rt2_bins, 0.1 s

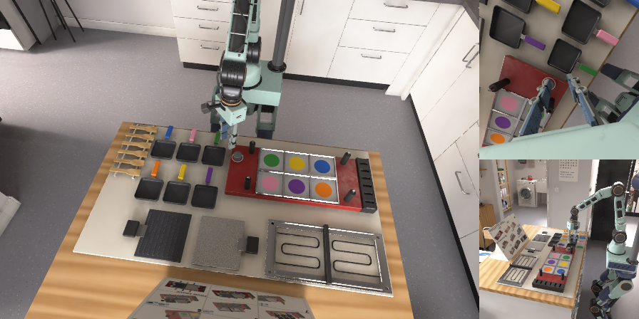R 414 -19 116, 4 -5 -100, -75 -66 0, 40. Base. Camera 1036 79 892, -57 -5 -82, -13 99 4

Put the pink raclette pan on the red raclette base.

0 125 119 129 129 129 99 182 128 128 128
